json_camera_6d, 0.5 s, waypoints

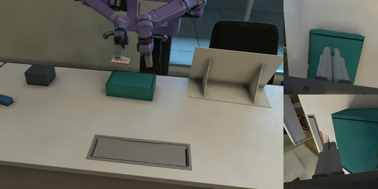R -125 -197 1333, -7 93 -35, 7 36 93, 0. L 38 -152 1287, 14 77 62, -22 63 -74, 5. Base. Camera 1483, 4 -84 -55
{"right": {"position": [-0.125, -0.197, 1.333], "rotation": [-0.995, -0.044, 0.095, 0.073, 0.358, 0.931], "gripper": 0.000}, "left": {"position": [0.038, -0.152, 1.287], "rotation": [0.965, 0.029, -0.260, -0.219, 0.632, -0.743], "gripper": 0.005}, "base": [0.000, 0.000, 0.000]}

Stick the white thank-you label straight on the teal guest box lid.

{"right": {"position": [-0.081, -0.155, 1.347], "rotation": [-0.995, -0.065, 0.078, 0.040, 0.453, 0.890], "gripper": 0.000}, "left": {"position": [-0.025, -0.146, 1.258], "rotation": [0.968, 0.251, -0.014, -0.153, 0.542, -0.826], "gripper": 0.000}, "base": [0.000, 0.000, 0.000]}
